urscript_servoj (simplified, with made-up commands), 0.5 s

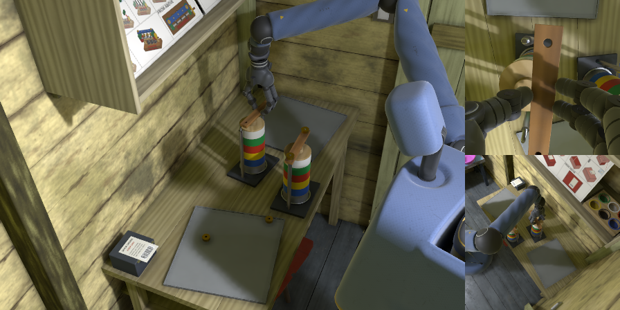R joints 132 30 -130 97 -69 34 -40, 807 -228 314, 0 1 -100, -99 -17 0, 24, tips 0 -23 176, 15 24 177, -15 24 178. Torso joints 636. Base. Camera -272 932 1432, 56 -52 -65, -71 -70 -5
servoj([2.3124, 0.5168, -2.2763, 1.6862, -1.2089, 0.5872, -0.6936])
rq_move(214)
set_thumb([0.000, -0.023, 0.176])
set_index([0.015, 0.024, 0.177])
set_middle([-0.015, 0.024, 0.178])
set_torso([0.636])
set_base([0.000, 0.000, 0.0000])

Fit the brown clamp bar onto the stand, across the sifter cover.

servoj([2.3051, 0.5106, -2.2767, 1.6758, -1.2073, 0.5829, -0.6935])
rq_move(239)
set_thumb([0.000, -0.010, 0.171])
set_index([0.015, 0.015, 0.174])
set_middle([-0.015, 0.013, 0.175])
set_base([0.000, 0.000, 0.0002])
